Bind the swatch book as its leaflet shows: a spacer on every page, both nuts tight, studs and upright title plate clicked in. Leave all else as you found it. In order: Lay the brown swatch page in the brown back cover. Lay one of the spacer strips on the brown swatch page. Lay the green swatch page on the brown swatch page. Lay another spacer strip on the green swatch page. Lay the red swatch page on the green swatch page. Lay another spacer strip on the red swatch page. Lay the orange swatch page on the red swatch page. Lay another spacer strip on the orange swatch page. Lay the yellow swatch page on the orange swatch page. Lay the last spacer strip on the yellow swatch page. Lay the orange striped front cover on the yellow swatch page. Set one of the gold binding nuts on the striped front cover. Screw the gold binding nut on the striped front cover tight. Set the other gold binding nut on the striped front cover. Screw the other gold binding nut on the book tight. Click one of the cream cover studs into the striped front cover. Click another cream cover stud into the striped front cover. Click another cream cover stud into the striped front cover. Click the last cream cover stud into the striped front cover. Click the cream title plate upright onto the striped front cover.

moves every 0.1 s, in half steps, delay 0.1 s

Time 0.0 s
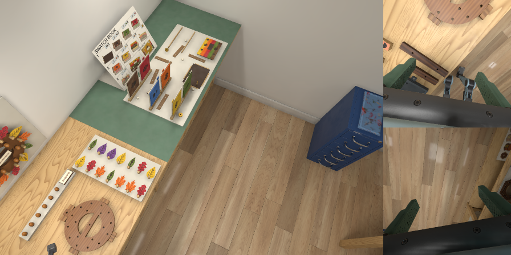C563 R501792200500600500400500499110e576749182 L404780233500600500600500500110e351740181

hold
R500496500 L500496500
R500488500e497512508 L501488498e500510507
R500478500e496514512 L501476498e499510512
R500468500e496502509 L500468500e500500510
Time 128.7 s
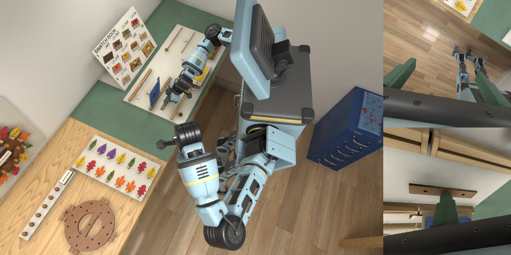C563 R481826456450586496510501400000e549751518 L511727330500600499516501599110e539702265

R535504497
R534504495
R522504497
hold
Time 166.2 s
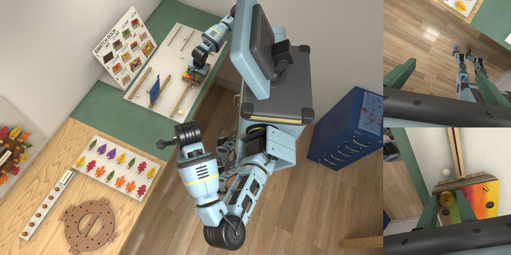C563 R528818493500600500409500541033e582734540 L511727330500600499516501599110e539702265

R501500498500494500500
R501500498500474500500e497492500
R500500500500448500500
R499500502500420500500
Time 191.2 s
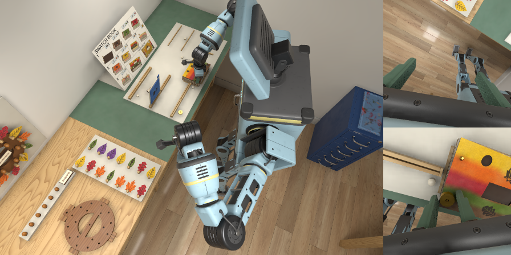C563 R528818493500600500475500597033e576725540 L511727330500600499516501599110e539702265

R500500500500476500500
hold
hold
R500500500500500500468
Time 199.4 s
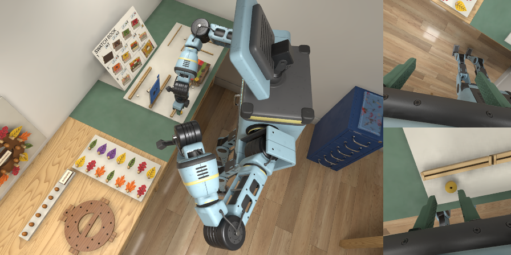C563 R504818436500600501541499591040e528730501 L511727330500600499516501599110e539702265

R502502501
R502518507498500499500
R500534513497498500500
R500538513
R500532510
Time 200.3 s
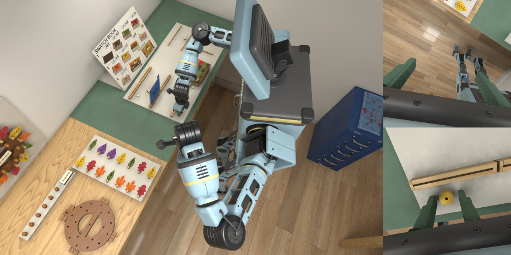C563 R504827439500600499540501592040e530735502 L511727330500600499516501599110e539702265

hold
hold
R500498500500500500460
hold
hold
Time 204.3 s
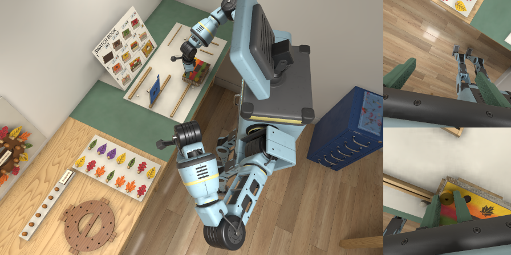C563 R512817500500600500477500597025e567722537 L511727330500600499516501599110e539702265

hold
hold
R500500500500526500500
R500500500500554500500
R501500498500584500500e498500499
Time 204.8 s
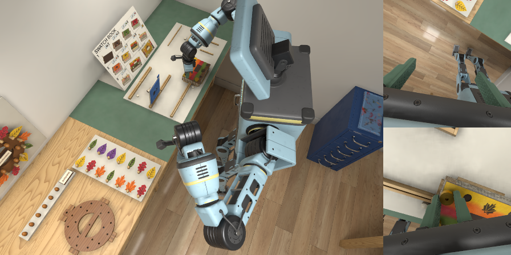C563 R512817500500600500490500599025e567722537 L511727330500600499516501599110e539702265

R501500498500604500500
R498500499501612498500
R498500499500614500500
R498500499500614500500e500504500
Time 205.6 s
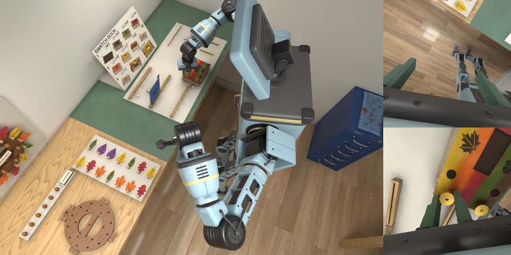C563 R512817500500600500600500508025e568725537 L511727330500600499516501599110e539702265

R497500500500616500500
R497500500500614500500
R499500502500614500500e500502500
R499500502500616500500
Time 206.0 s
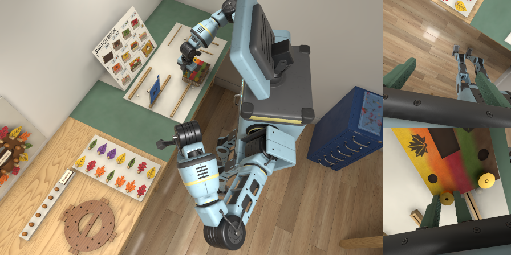C563 R512817500500600500572500430025e569726538 L511727330500600499516501599110e539702265

R499500502500614500500
R499500502500614500500
R499500502500614500500e503502500
R499500502500616500500
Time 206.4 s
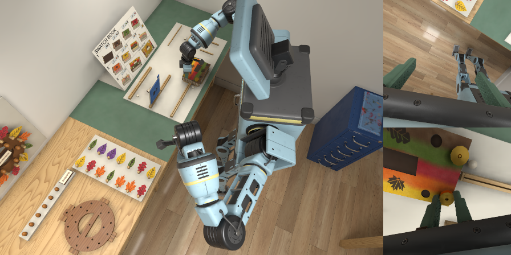C563 R512817500500600500495500400025e569727538 L511727330500600499516501599110e539702265

R500500503500614500500
R502500501500614500500e506504502
R502500501500616500500
R502500501502616501500
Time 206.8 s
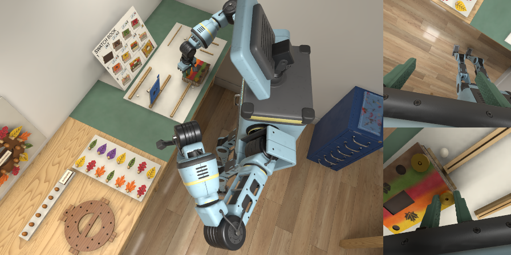C563 R512817500500600499422500437025e570728538 L511727330500600499516501599110e539702265

R502500501502614501500e503504502
R502500501500614500500
R502500501500610500500
R502500501500592500500
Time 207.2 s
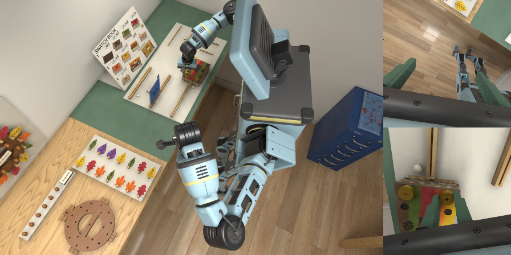C563 R512817500500600500401500516025e571729538 L511727330500600499516501599110e539702266

R500500500500570500500e501500498
R500500500500540500500
hold
hold
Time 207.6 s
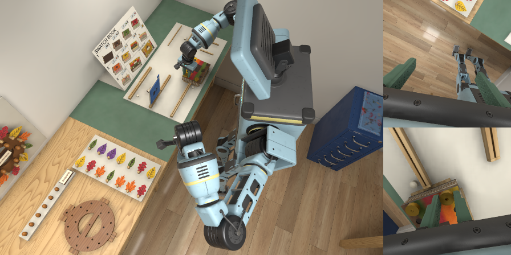C563 R512817500500600500417500556025e572730538 L511727330500600499516501599110e539702265

hold
R500500500500500500510
R500500500500500500507
hold
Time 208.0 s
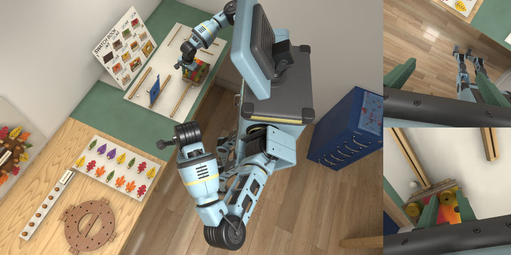C563 R512817500500600500418500557034e572730538 L511727330500600499516501599110e539702265

hold
R500500500500496500500
R500500500500474500500
R500500500500448500500
R500500500500420500500
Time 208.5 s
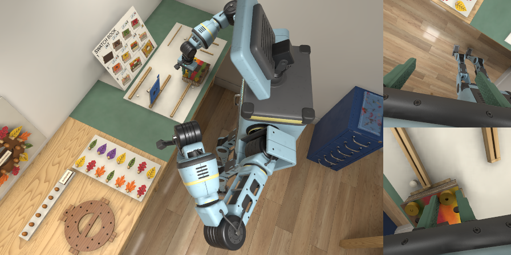C563 R512817500500600500411500545032e572730538 L511727330500600499516501599110e539702265

R497500500500398500500e494492501
R497500500500388500500
R497500500500388500500
R498500499500386500500e496492499
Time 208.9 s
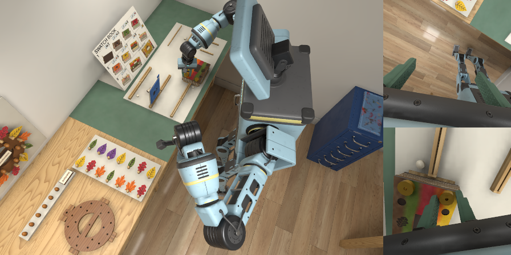C563 R512817500500600500401500483032e571729538 L511727330500600499516501599110e539702266

R498500499500388500500
R498500499500386500500
R501500498500386500500e496492499
R501500498500388500500
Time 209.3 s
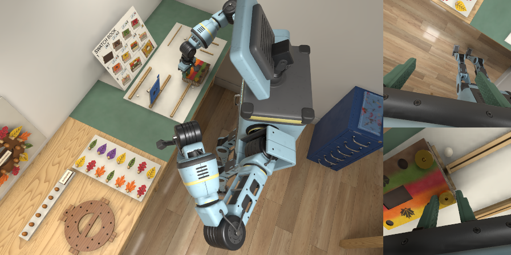C563 R511817500500600500447500415032e570728538 L511727330500600499516501599110e539702265

R500500497500388500500
R500500497500386500500
R498500499500386500500e494492498
R500500500500386500500
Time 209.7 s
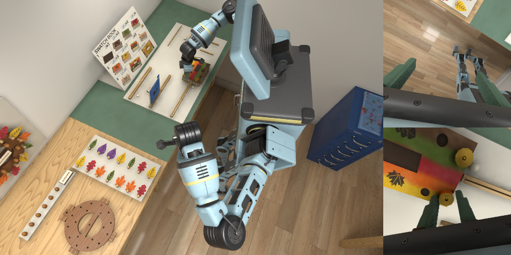C563 R512817500500600499527500404032e569727538 L511727330500600499516501599110e539702265

R501500498500386500500
R503500500500388500500e496494499
R503500500500386500500
R501500498500386500500
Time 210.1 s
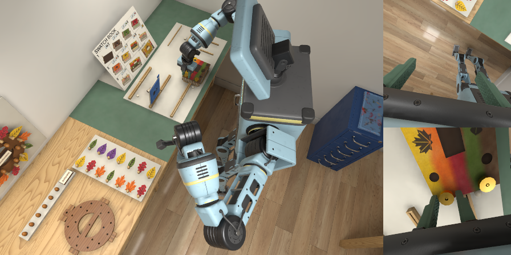C563 R512817500500600499590500456032e568726537 L511727330500600499516501599110e539702265

R503500500500386500500e496492499
R502500501500386500500
R500500500500388500500
R502500501500388500500
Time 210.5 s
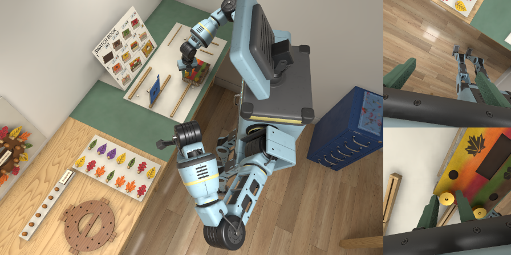C563 R512817500500600500593500538032e568724537 L511727330500600499516501599110e539702266

R502500501500386500500e498490499
R502500501500386500500
R499498502500390500500
R502502501500408500500
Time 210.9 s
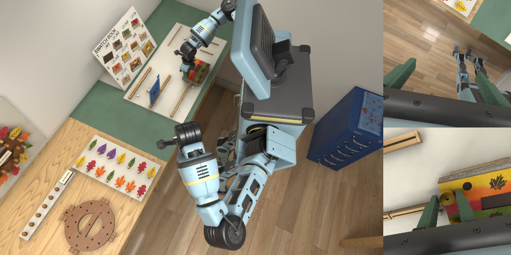C563 R512817500500600500534500594032e567723537 L511727330500600499516501599110e539702265

R499500502499432502500e499492502
R500500500499462502500
R500500500
hold
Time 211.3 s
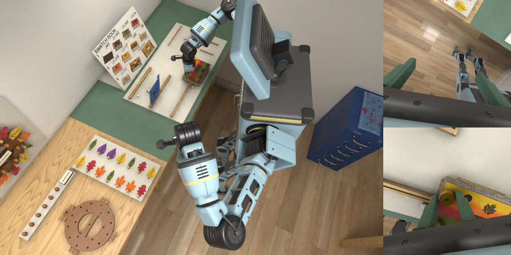C563 R512817500500600500482500598032e567722537 L511727330500600499516501599110e539702266

hold
R500500500501500498468
hold
R500500500500500500500
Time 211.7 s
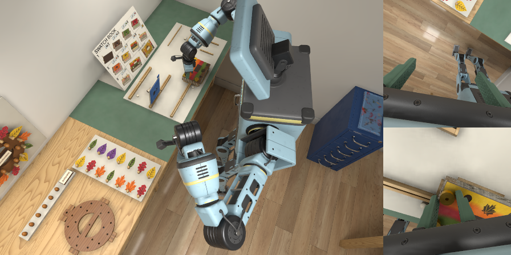C563 R512817500500600500482500598027e567722537 L511727330500600499516501599110e539702265

hold
R500500500500504500500
R500500500500526500500
R500500500500552500500
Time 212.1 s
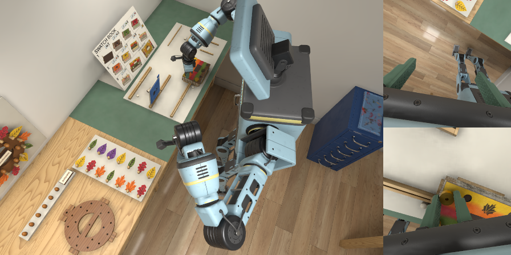C563 R512817500500600500485500599025e567722537 L511727330500600499516501599110e539702265

R498500499500580500500
R500500497500602500500
R498500499500612500500e500502500
R498500499500614500500
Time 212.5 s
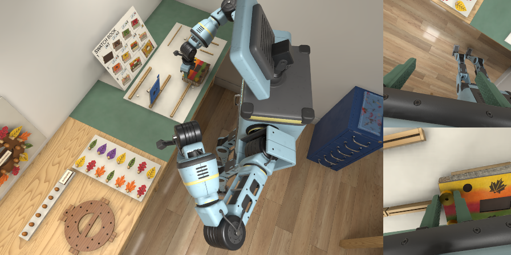C563 R512817500500600500546500589025e568724537 L511727330500600499516501599110e539702265

R498500499500612500500
R498500499500612500500
R498500499500614500500e500502500
R498500499500614500500
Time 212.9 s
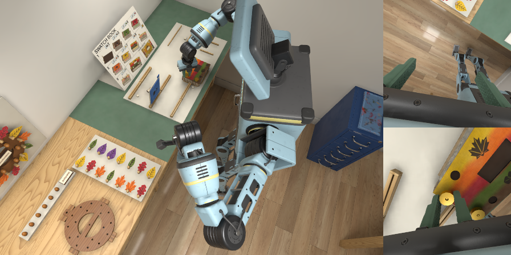C563 R512817500500600500597500525025e568725537 L511727330500600499516501599110e539702265

R497500500500614500500
R499500502500612500500
R499500502500614500500e500502500
R499500502500614500500
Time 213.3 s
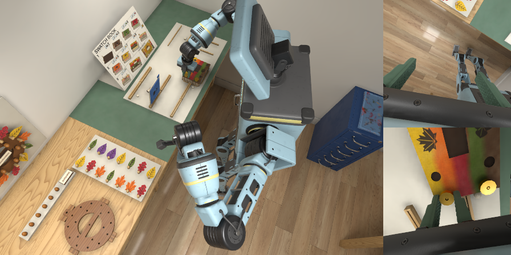C563 R512817500500600500583500445025e569726538 L511727330500600499516501599110e539702265

R499500502500614500500
R499500502500612500500
R499500502500612500500e503502500
R500500503500614500500
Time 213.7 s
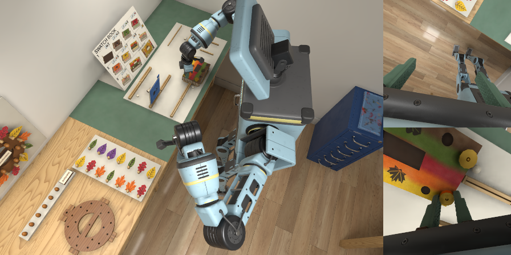C563 R511817500500600500515500401025e569727538 L511727330500600499516501599110e539702265

R502500501500614500500
R502500501500612500500
R502500501500612500500e502502501
R502500501500614500500
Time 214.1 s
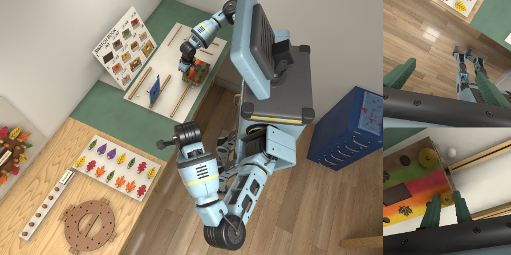C563 R511818500500600500436500423025e570729538 L511727330500600499516501599110e539702265

R502500501500614500500
R502500501500614500500
R502500501500614500500e503502500
R502500501500610500500
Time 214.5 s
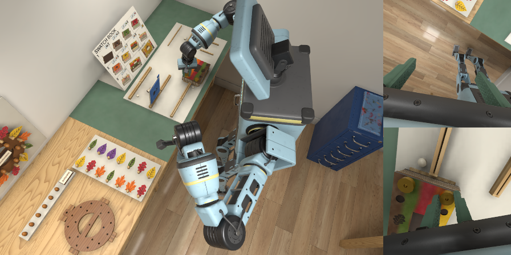C563 R512818500500600500400500496025e571730538 L511727330500600499516501599110e539702265

R500500500500592500500
R500500500500570500500
R500500500500538500500
R500500500500514500500
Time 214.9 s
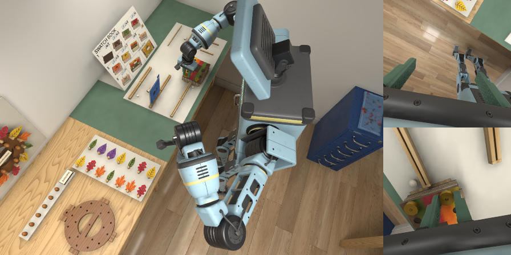C563 R512818500500600500416500554025e572731538 L511727330500600499516501599110e539702265

hold
hold
R500500500500500500510
R500500500500500500507
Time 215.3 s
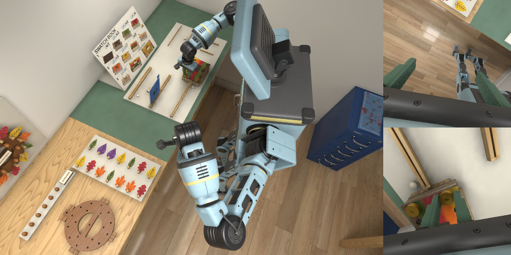C563 R512818500500600500418500557026e572731538 L511727330500600499516501599110e539702265

hold
hold
R500500500500496500500
R500500500500474500500
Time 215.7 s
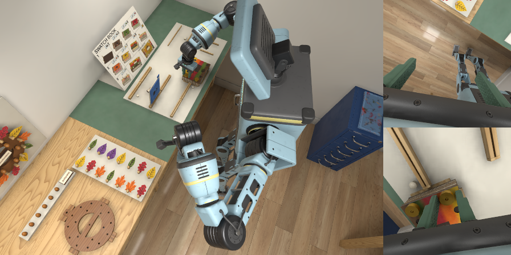C563 R512818500500600500417500556032e572731538 L511727330500600499516501599110e539702265

R500500500500446500500e494492501
R498500499500418500500
R497500500500398500500
R497498500500390500500
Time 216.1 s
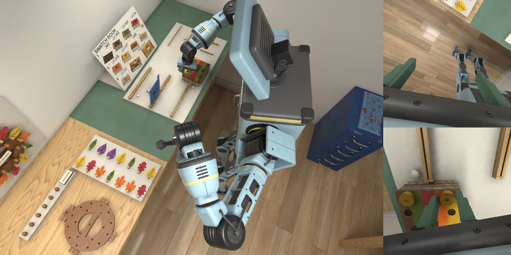C563 R512818500500600500401500514032e571730538 L511727330500600499516501599110e539702266

R500500500500386500500e496490499
R500500500500386500500
R498500499500386500500
R500502497501386498500
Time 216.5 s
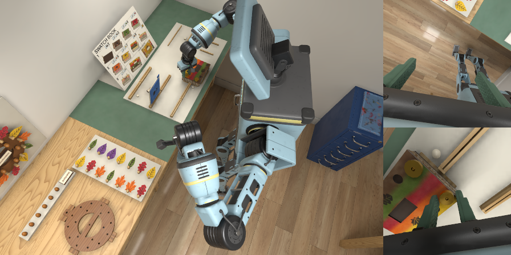C563 R512817500499600500423499436032e571728538 L511727330500600499516501599110e539702265

R498500499500386500500e494492498
R498498499500386500500
R498498499500386500500
R502502497501388498500e494494498
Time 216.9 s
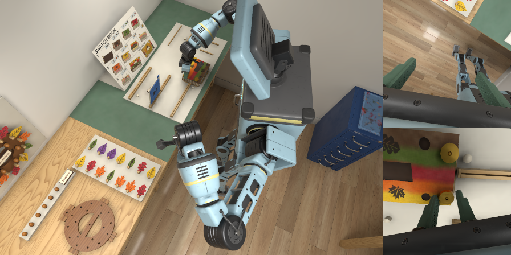C563 R511817500500600500497500400032e570727538 L511727330500600499516501599110e539702265

R501502498500388500500
R500500497500386500500
R503500500500386500500e496492499
R502498501500386500500
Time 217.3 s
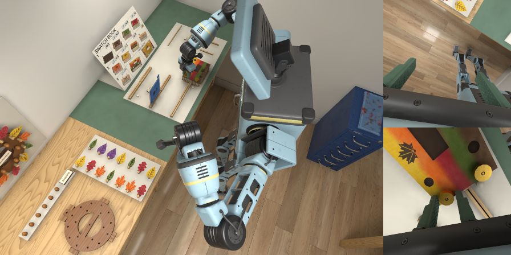C563 R512818499500600500572500431032e569727537 L511727330500600499516501599110e539702265

R500500500500386500500
R501500498500386500500
R503500500500388500500e496492499
R502500501500388500500
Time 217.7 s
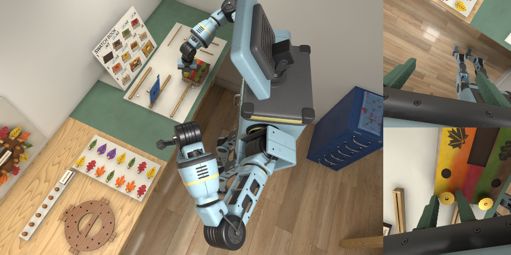C563 R512817499500600500600500507032e568725537 L511727330500600499516501599110e539702265

R502500501500386500500
R502500501500386500500
R502500501500386500500e496490499
R502500501500386500500
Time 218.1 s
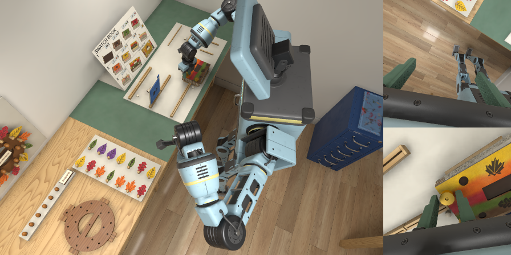C563 R512818500500600500561500579032e568724537 L511727330500600499516501599110e539702265

R499500502500390500500
R500500500500410500500
R500500500500430500500
R502500501500460500500
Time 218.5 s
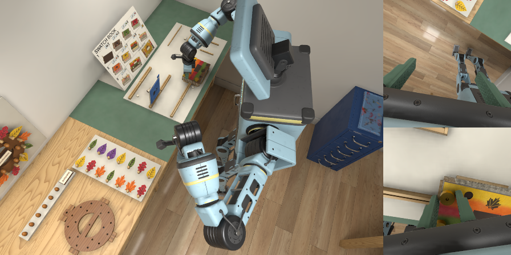C563 R512818500500600500493500600032e567723537 L511727330500600499516501599110e539702265

hold
hold
hold
R498500499500502500468
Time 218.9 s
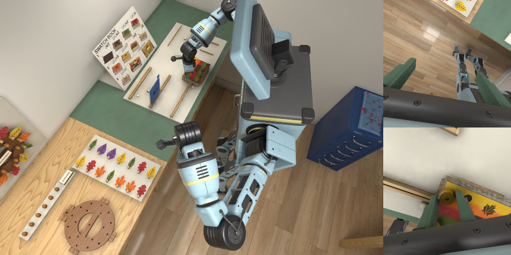C563 R512818500500600500481500598032e567723537 L511727330500600499516501599110e539702265

Re496494499
R500500500
hold
R500500500500512500500
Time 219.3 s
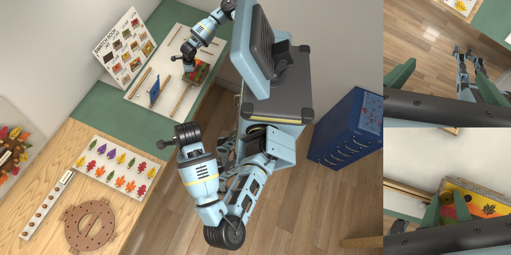C563 R512818500500600500482500598025e567722537 L511727330500600499516501599110e539702265

R500500500500538500500
R498500499500568500500
R498500499500594500500
R498500499500608500500e500502500
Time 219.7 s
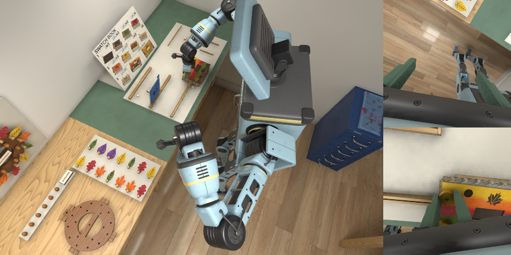C563 R512818500500600500518500598025e567723537 L511727330500600499516501599110e539702265

R498500499500612500500
R498500499500612500500
R498500499500614500500e503504500
R497500500500612500500
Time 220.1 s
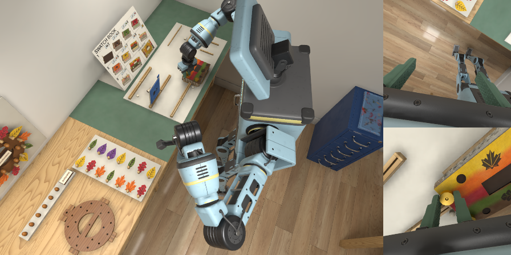C563 R512818499500600500585500553025e568724537 L511727330500600499516501599110e539702265

R497500500500612500500
R499500502500614500500
R499500502500614500500e502502501
R499500502500614500500
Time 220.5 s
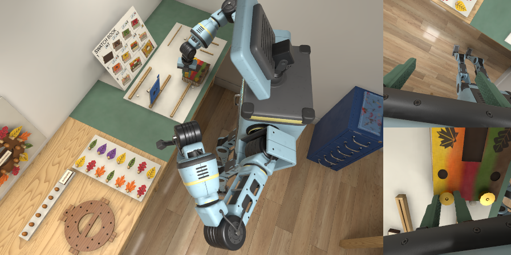C563 R512818499500600499593500463025e568726537 L511727330500600499516501599110e539702265

R499500502500612500500
R499500502501614498500
R499500502501614498500e500502500
R500500503500614500500
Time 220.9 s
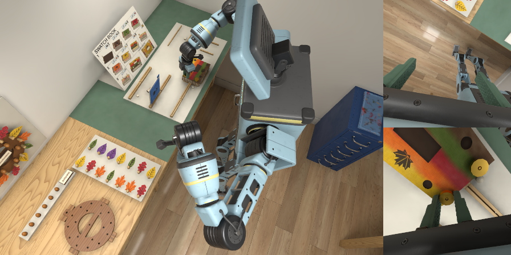C563 R511818500500600500544500410025e569727537 L511727330500600499516501599110e539702265

R500500503500614500500
R502500501500614500500e504504501
R502500501500612500500
R502500501500614500500
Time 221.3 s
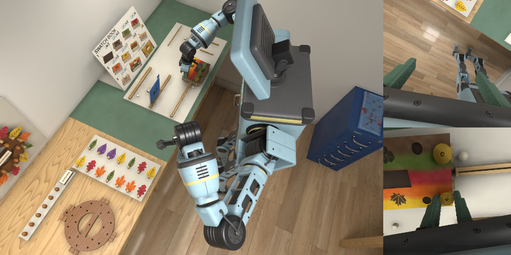C563 R511818500500600499463499407025e570728538 L511727330500600499516501599110e539702265

R502500501500616500500e503504502
R502500501500614500500
R502500501500614500500
R503500500500612500500
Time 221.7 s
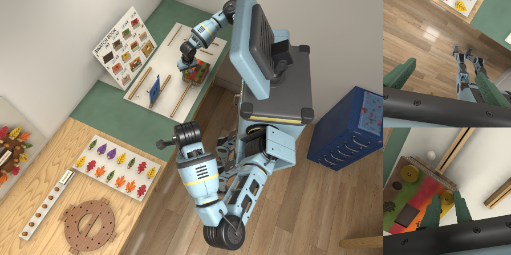C563 R512818500500600500406500466025e571729538 L511727330500600499516501599110e539702266

R501500498500614500500e503502500
R501500498500602500500
R500500500500582500500
R500500500500554500500
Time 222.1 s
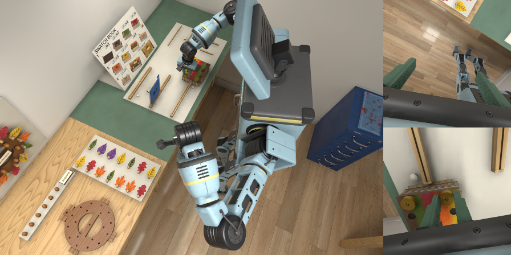C563 R512818500500600500409500542025e572730538 L511727330500600499516501599110e539702265

R500500500500524500500
hold
hold
R500500500500500500510
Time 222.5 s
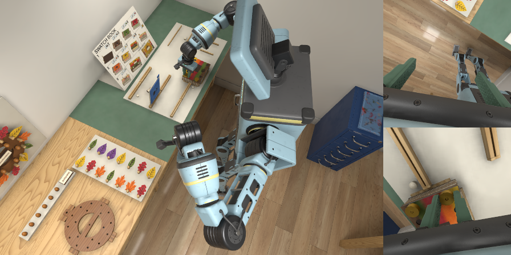C563 R512818500500600500418500557025e572731538 L511727330500600499516501599110e539702265

R500500500500500500507
hold
hold
R500500500500496500500
